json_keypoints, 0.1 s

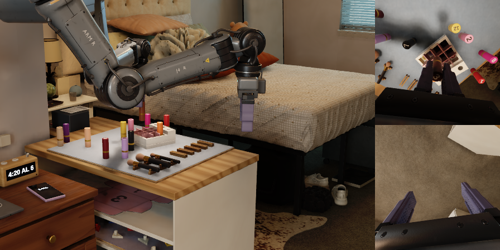R 500 7 1078, 0 0 -100, 0 100 0, 94. L 130 655 970, -1 0 -100, 13 99 0, 22. Base. Camera 423 -1424 1460, -5 96 -27, 100 5 0
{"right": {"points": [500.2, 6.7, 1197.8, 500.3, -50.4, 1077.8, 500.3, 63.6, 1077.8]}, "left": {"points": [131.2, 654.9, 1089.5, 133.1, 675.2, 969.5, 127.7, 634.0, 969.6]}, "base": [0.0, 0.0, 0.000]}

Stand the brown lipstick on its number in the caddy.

{"right": {"points": [500.5, 6.7, 1198.0, 500.5, -50.3, 1077.9, 500.5, 63.7, 1078.0]}, "left": {"points": [167.0, 664.8, 1090.7, 168.3, 681.6, 970.7, 165.0, 648.1, 970.7]}, "base": [-0.1, 0.0, 0.000]}
